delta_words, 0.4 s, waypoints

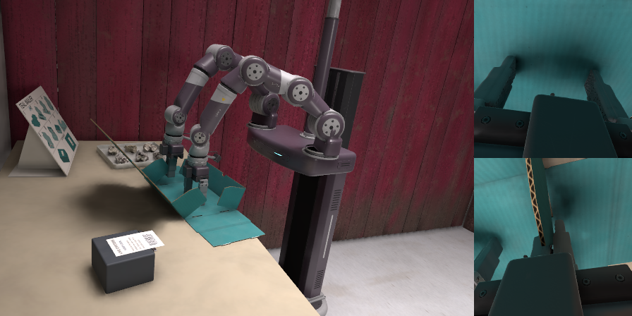R -196 505 1309, -3 100 -1, -54 0 84, 7. L -90 536 1192, 0 100 0, -54 0 84, 94. Base. Camera 551, 3 30 95, 99 -11 0

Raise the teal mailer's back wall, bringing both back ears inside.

R right 6 down 25 away 5 tipright 1 close 3 L left 1 down 5 tipaway 0 B500500500
